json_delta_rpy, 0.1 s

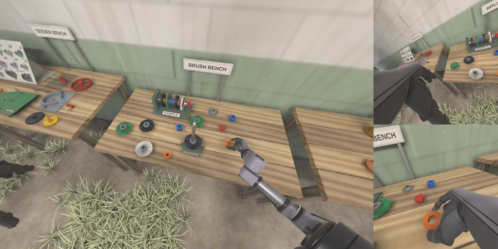R 411 -444 59, 62 29 -73, 35 -93 -8, 25, tips 13 18 124, 23 73 125, 5 43 68, -11 40 61, -27 38 55. L 431 291 461, 0 0 -100, -100 0 0, 96, tips 15 12 123, 26 -105 124, 5 -106 125, -16 -106 122, -40 -102 103. Base. Head -27 55. Camera 224 -33 781, 51 -26 -82, -46 -89 0

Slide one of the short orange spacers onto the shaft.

{"right": {"position": {"x": 8.7, "y": 6.5, "z": 18.2}, "rotation": {"roll": 0.0, "pitch": 0.0, "yaw": 2.1}, "grip": 0.11, "middle": {"middle_x": 0.0, "middle_y": 0.0, "middle_z": -1.0}, "ring": {"ring_x": 0.0, "ring_y": 0.5, "ring_z": -1.7}, "little": {"little_x": 0.0, "little_y": 0.5, "little_z": -1.0}}}
